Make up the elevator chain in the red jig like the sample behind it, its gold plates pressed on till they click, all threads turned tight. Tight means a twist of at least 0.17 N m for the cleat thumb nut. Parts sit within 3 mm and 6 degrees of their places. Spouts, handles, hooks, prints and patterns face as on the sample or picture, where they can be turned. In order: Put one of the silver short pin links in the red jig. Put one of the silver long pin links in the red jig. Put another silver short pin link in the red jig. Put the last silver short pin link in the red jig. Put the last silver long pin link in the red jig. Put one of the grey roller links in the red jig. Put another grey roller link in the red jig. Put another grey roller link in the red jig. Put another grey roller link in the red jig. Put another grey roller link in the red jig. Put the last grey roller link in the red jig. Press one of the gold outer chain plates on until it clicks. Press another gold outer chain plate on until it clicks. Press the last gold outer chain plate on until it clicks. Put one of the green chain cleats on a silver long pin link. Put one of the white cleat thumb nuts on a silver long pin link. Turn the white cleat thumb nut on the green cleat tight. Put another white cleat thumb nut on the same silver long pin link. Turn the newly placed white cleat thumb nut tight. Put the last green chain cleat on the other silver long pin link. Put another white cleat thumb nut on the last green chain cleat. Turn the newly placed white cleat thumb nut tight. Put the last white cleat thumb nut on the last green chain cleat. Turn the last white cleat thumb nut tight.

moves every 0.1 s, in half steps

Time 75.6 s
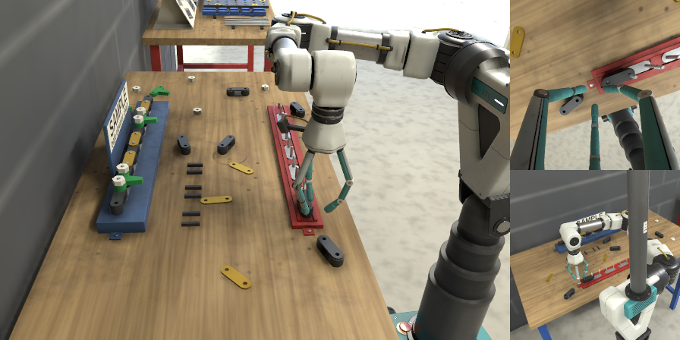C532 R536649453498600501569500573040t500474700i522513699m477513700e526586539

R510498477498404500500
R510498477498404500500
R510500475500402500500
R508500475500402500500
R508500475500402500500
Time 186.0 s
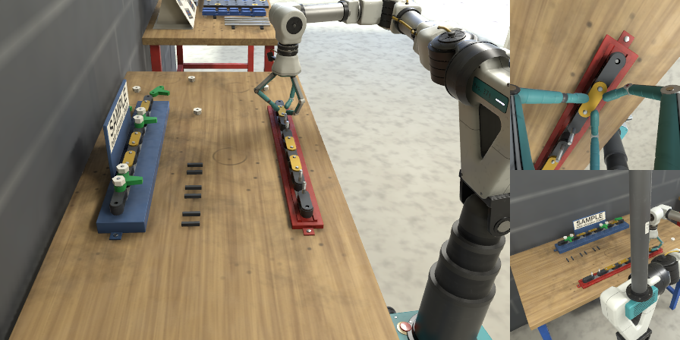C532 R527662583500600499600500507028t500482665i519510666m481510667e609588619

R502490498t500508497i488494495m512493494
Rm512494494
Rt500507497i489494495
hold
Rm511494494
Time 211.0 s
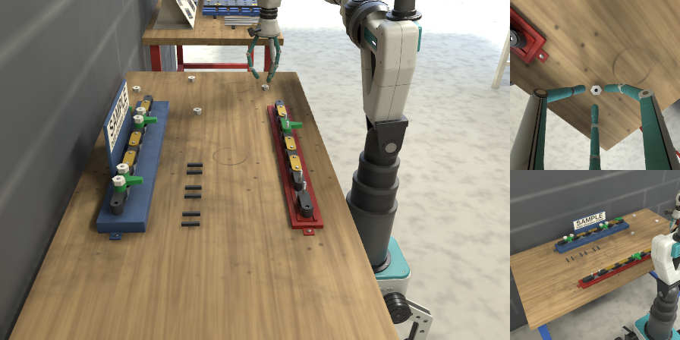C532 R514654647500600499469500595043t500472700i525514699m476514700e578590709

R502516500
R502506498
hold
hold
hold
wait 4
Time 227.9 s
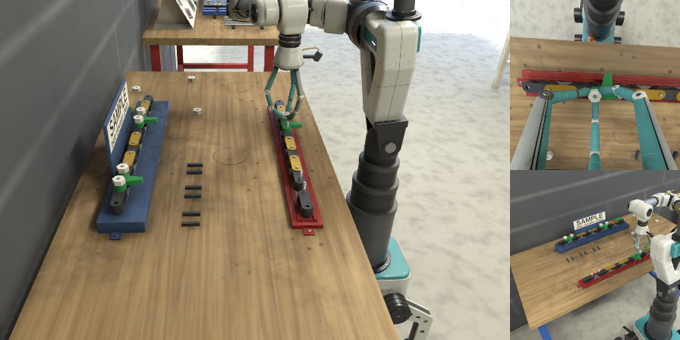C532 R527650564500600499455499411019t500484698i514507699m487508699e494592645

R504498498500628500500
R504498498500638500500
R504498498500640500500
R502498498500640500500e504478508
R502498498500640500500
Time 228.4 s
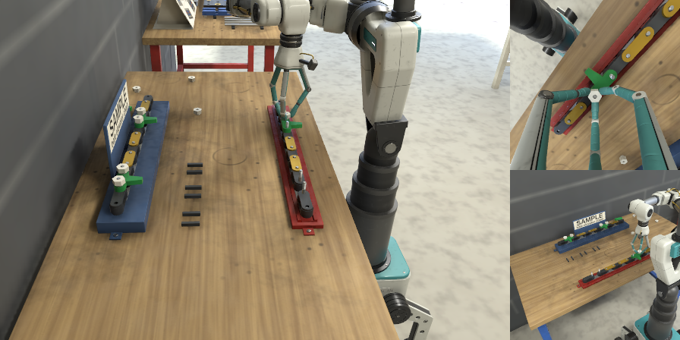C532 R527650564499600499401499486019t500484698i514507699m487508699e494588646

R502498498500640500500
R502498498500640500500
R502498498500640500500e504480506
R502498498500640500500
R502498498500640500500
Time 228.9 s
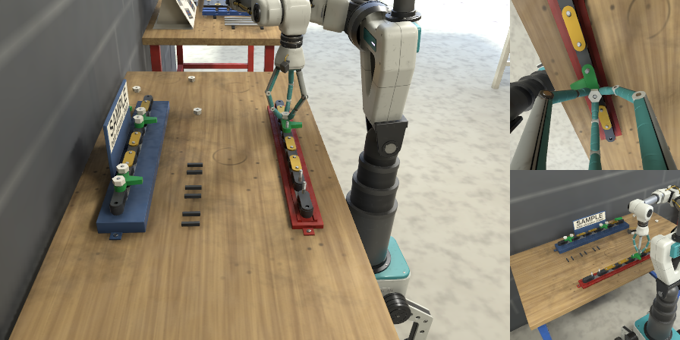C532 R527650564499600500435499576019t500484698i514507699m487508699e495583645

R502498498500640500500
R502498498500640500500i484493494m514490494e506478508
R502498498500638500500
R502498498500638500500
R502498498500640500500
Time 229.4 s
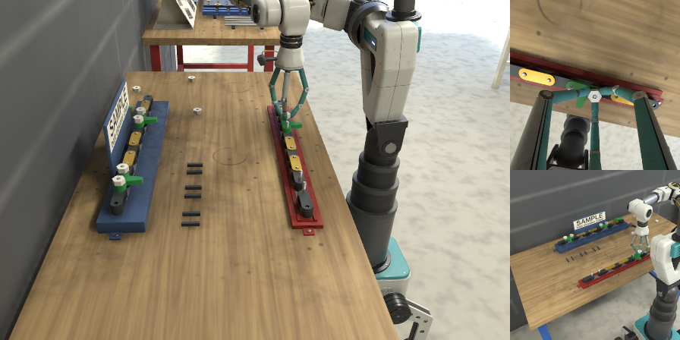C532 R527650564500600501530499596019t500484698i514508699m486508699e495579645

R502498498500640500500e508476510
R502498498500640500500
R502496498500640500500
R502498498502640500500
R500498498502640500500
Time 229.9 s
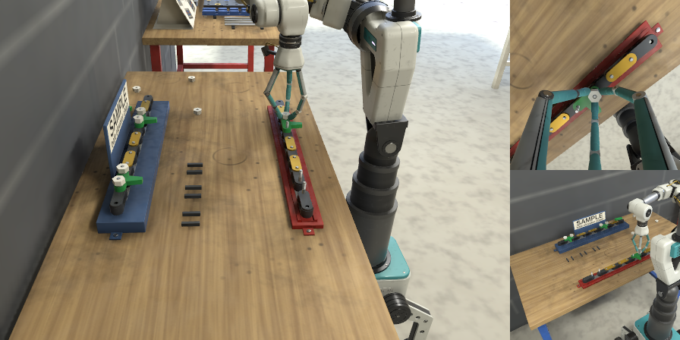C532 R527650564501600501597499526019t500484698i513508699m486508699e496574646

R500498498502640500500e510472510
R502498498500640500500
R502496498500640500500
R502498498500614500500i484492494m517490493
R502498498500572500500i485493495m515491494
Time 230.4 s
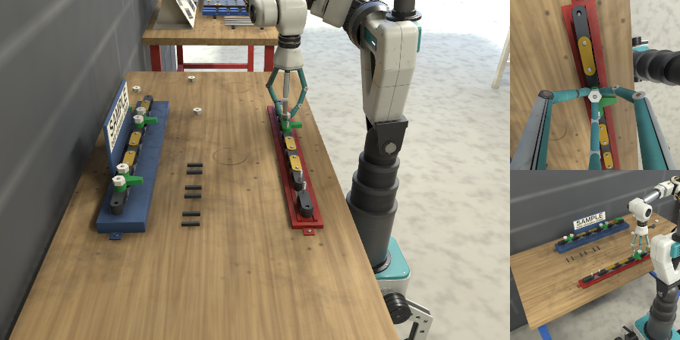C532 R527650564502600500575499434019t500484698i514508699m486508699e498569647

hold
hold
hold
hold
R502496498500496500500t500507498i488495496m511493496
R502496498500490500500t500502500i496498499m504498499
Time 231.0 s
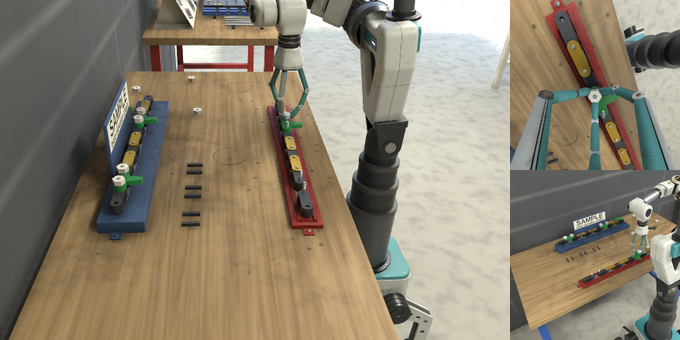C532 R527650564502600500565499424019t500484698i514508699m486508699e498568647

R502498498500474500500t500499500i501500500m499500500
R502498498500456502500t500499500i501501500m499501500
R502498498500426502500t500498500i502501500m499501500
R502498498500398502500t500498500m499502500
R502498498502378500500t500497500i503501500m498502500e494522498
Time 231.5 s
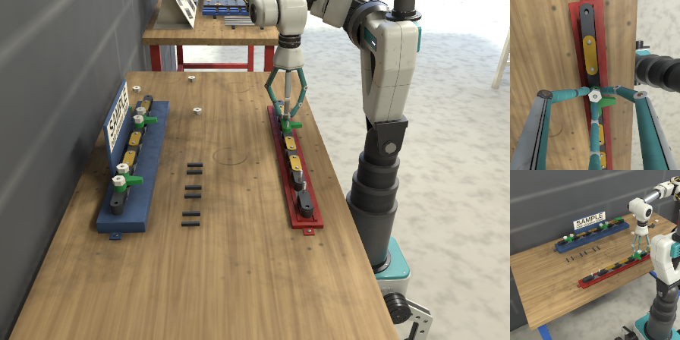C532 R527650564501600500585499447024t500481699i516510699m484509700e497571647

R502498498502368500500
R502498498502366500500t500500499
R504498498500366500500t500501500i501500500m498501500
R504498498500366500500t500499501i501501500e496522504
R504500498500366500500
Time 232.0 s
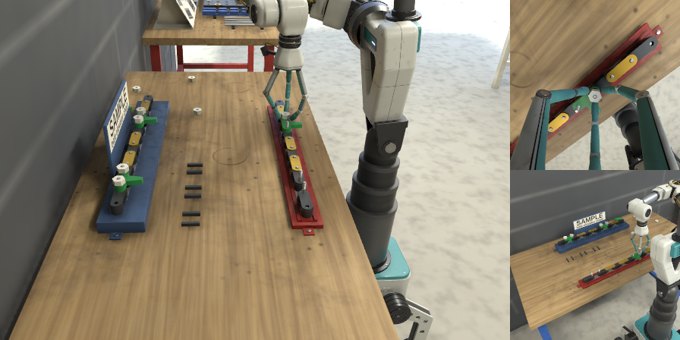C532 R527650564501600501593499537029t500480698i519511699m481511700e496576645

R502498498500366500500t500498501
R502498498500366500500t500499500
R502498498500366500500e498522510
R502498498500366500500
R502498498500366500500
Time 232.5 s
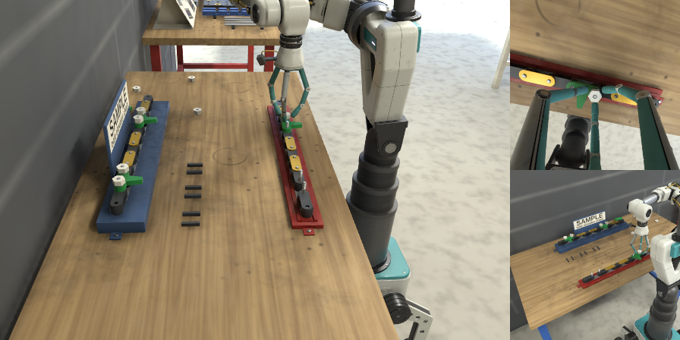C532 R527650564500600501522499598032t500477699i519511700m481511700e495580645

R502498498500366500500
R502498500498366500500e504522512
R504500500500366500500
R502498498500366500500
R502500498500366500500
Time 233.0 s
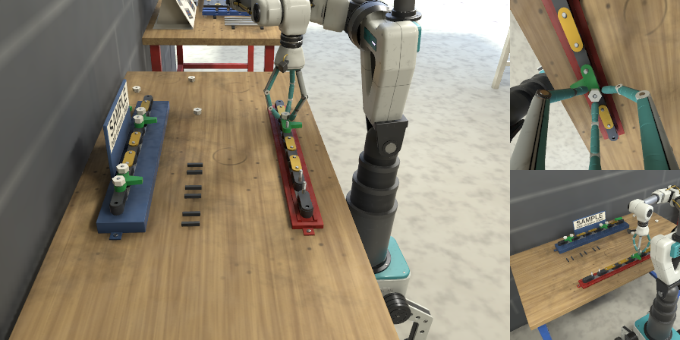C532 R527650564499600500432499573032t500477699i519511700m481511700e495584645

R502498498500366500500e502520512
R502498500500368500500
R502498498500366500500
R502498498500366500500
R502498498500366500500
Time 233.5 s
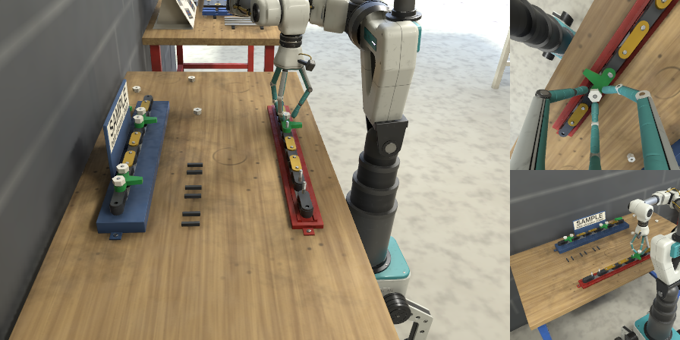C532 R527650564500600499403499476032t500477699i519511700m481511700e494589646

R502498498500366500500e502518508
R502498498500366500500
R502498496500374500500
R502498498500410500500
R502500498500450500500
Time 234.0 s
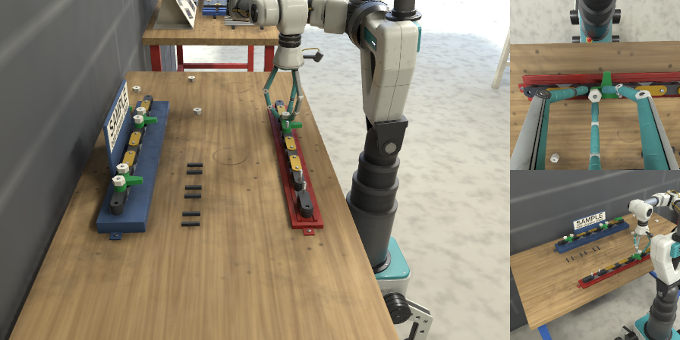C532 R527650564501600499459499409032t500477699i519511700m481511700e494592645

hold
hold
R502498498
hold
Rt500505500i496497500m505497500
hold
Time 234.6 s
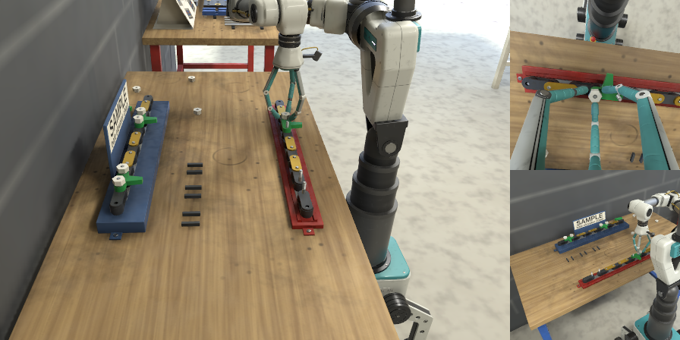C532 R527650564501600499467499406030t500479699i519511700m482511700e494593645

Rt500504500i496497500m505497500
Rt500505500i496498500m505497500
Ri495498500m501499500
Rt500502499i496498498m505497498
Rt500508497i488493495m513492495
Rt500512495i484490493m518489492
R502498498500524500500i484491494m517490493
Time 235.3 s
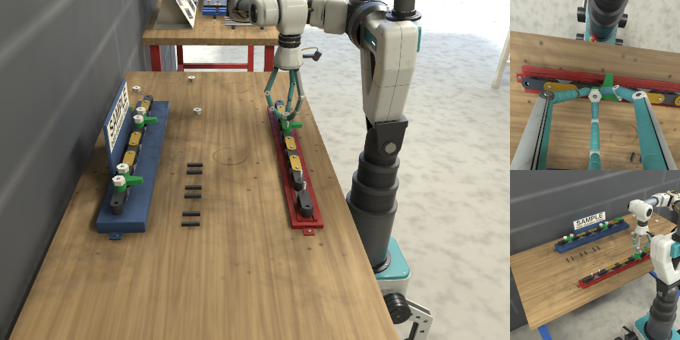C532 R527650564501600499466499406019t500484699i514508699m486508700e494593645

R504498498500568500500
R504498498500606500500e504482510
R504498498500628500500
R502498498500636500500
R502498498500640500500
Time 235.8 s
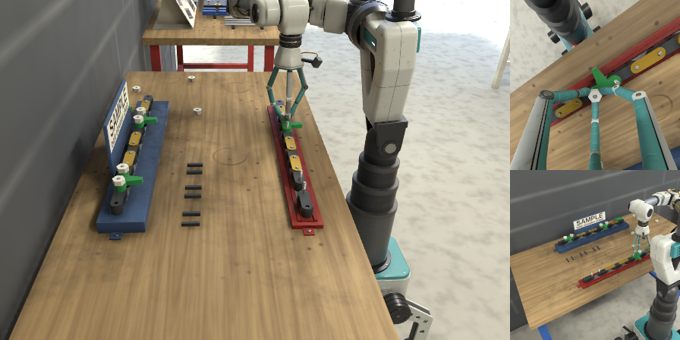C532 R527650564500600498410499457019t500484699i514507699m487508699e494590646

R502498498502640500500
R502498496502640500500e502478504
R502498496500640500500
R502498498500640500500
R502498498500640500500
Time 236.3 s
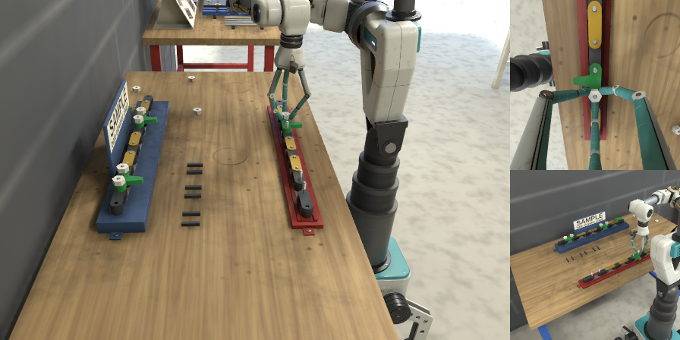C532 R527650564499600499416500554019t500484699i514507699m487508699e495586645

R502498498500638500500e504480508
R502498496500638500500i483493494m515490494
R502498498500640502500
R502498498500640500500
R500498498500640500500e508476506
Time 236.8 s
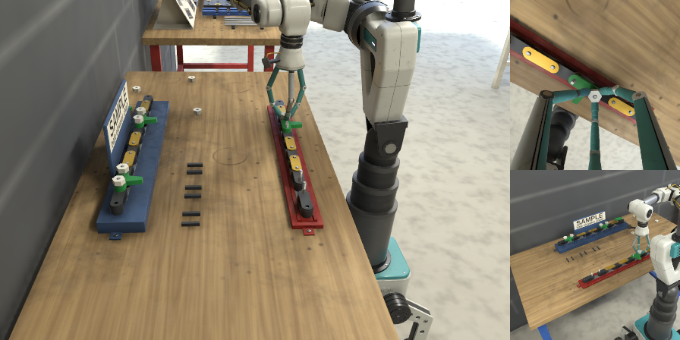C532 R527650564499600501500499600019t500484699i514508699m487508699e495581645

R502498498500640500500
R500498498500640500500
R502498498500640500500
R500498498500640500500
R500498498502640500500e506478510
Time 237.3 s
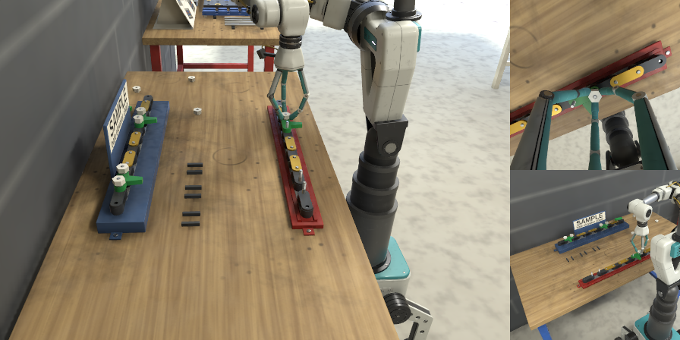C532 R527650564500600501579499561019t500484698i514508699m486508699e496577646

R502498498502638500500
R502498498500638500500i483491494m518489493
R502498498500638500500t500512496i482490492m519489492e510476514
R502498498500640500500t500511497i484491494m516490494
R502498498500640500500i484492494
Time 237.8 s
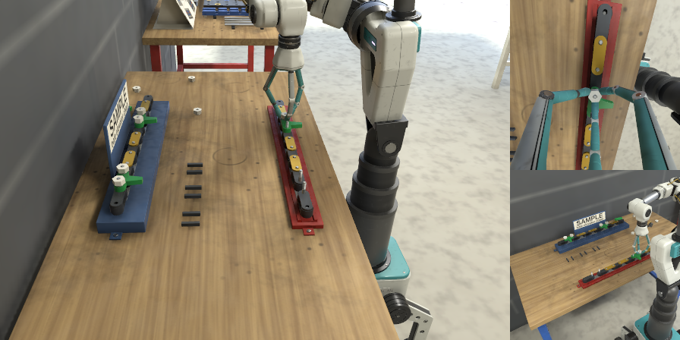C532 R527650564501600500590499457019t500484699i514508699m487508699e497572647

R502496498500616500500
R502498500500572500500
hold
R502498498500510500500
hold
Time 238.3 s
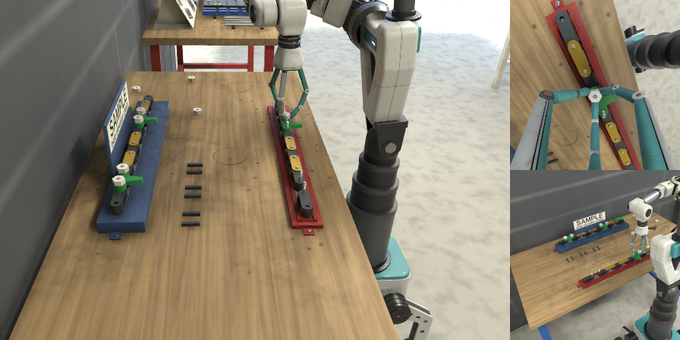C532 R527650564501600500565499424019t500484699i514508699m487508700e498569647

hold
R502498498500496500500t500508498i488494496m512492496
R502498498500490500500t500503500i496498499m504497499
R502498498500474500500t500499500i501500500m499500500
R502498498500456500500i501501500m499501500
R502498498502424500500t500498500i502501500m499501500e496512502
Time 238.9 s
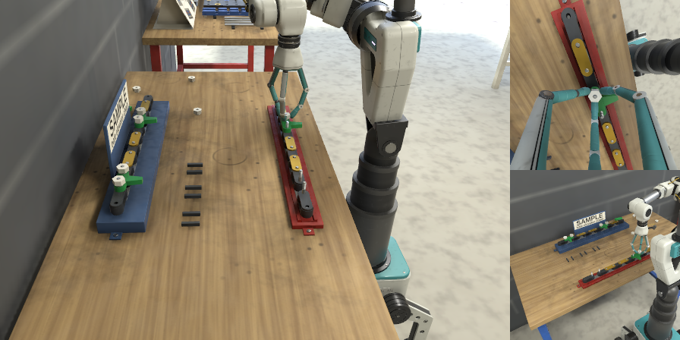C532 R527650564502600500571499430022t500482699i515509700m485508700e498570647

R504498498502398502500t500498500m499502500
R504498498500378502500t500496500i503501500m497503500
R504498498500370500500m497503499e496522502
R502498498500366500500
R502498498500366500500i501501500m498501500
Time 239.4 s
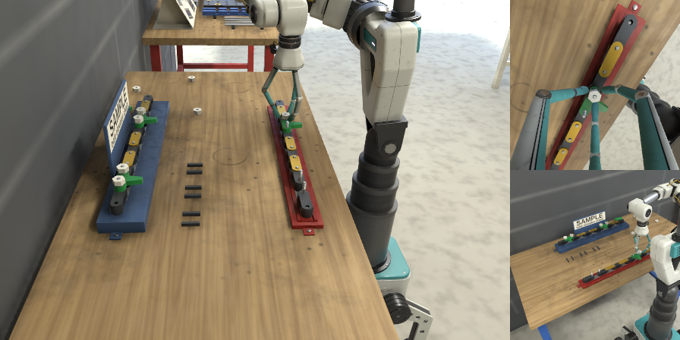C532 R527650564501600501600499509031t500478699i518511700m481511699e496574646

R502500496500366500500i501501500
R502500498500366500500
R504498498500366500500e498520502
R504498500500366502500
R504498498500366502500
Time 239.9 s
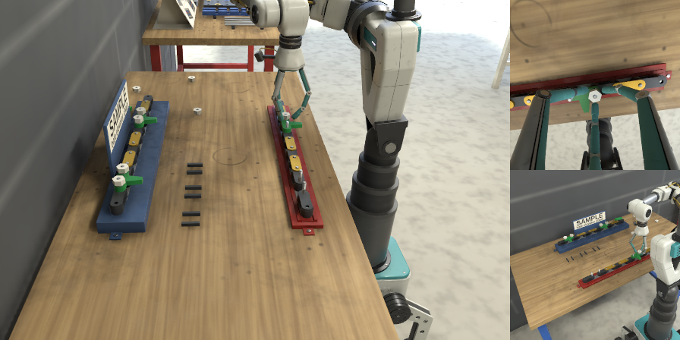C532 R527650564500600501549499587032t500478699i519511700m480512700e495578645

R502498498500366500500
R502498498500366500500
R502498498500366500500e500522510
R502498500500366500500
R502498500500366500500
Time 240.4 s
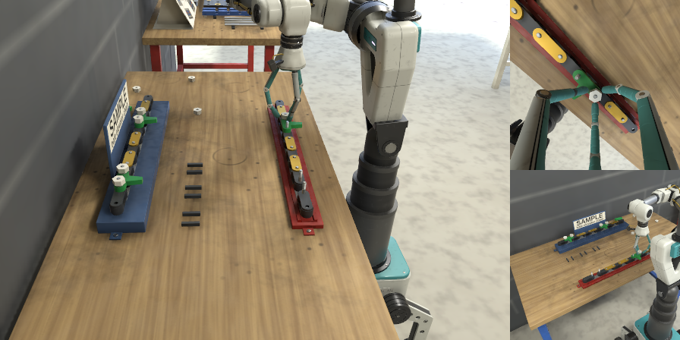C532 R527650564499600500465499593032t500478699i519511700m480512700e495583645

R502498498500366500500
R502498498500366500500e502520510
R502498498500366500500
R502498498500366500500
R502500498500366500500
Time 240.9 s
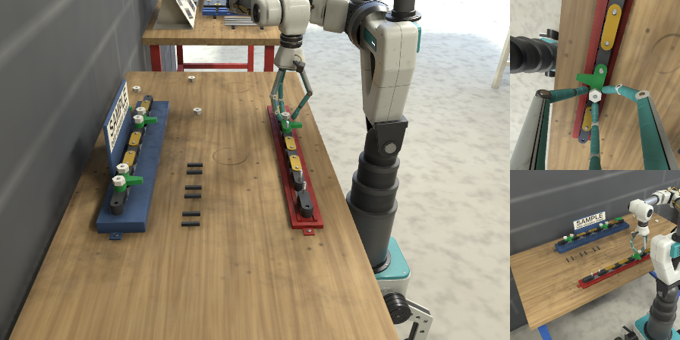C532 R527650564499600499401499514032t500478699i519511700m480512700e494587646

R502500498500366500500e502518510
R502498498500366500500
R502498498500368500500
R502498498500368500500
R502498498500374500500
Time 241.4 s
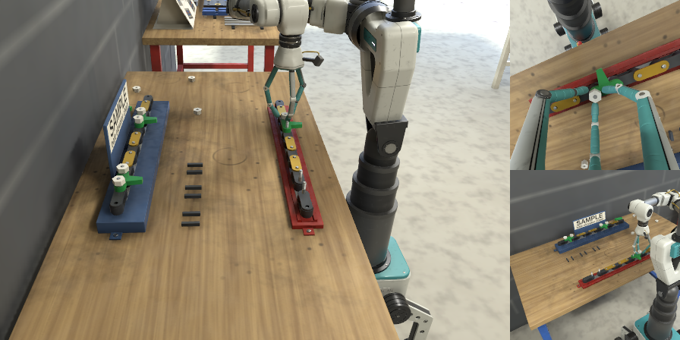C532 R527650564501600499432499427032t500478699i519511700m480512700e494591646

R502498498500408500500
hold
hold
hold
hold
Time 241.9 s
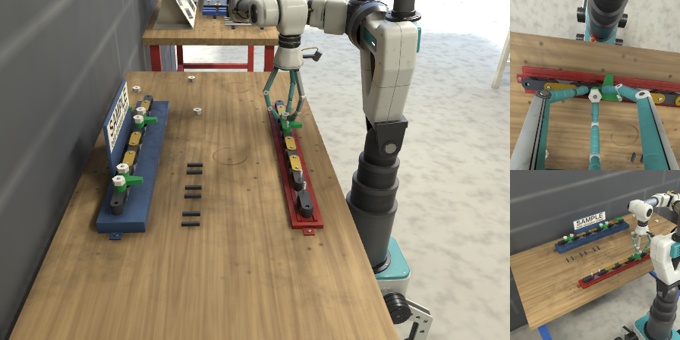C532 R527650564501600499466499406032t500478699i519511700m480512700e494593645

hold
Rt500504501i495497500m505497500
hold
Rt500505500m505497500
Rt500506500i495497500m505497500
Rt500506500m505497500
Rt500504499i495497498m505497498
Rt500510495i487492494m514492494
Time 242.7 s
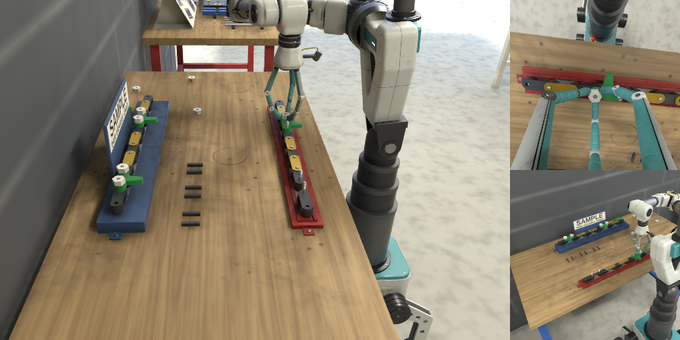C532 R527650564501600499466499406021t500484701i514509700m485509701e494593645

Rt500517493i479487490m522487490
R502498498500522502500t500518493i477487490m523486490e504492510
R502498498500566502500
R502498498500606500500
R502498498500628500500e504482510
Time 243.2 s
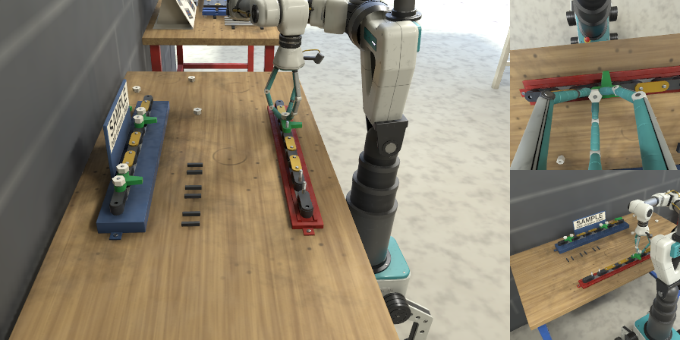C532 R527650564500600499440499420018t500485699i514508699m487508699e494592646

R502498498500636500500
R502498498500638500500
R502498498500640500500
R502498498500640500500e504480506
R502498498500640500500
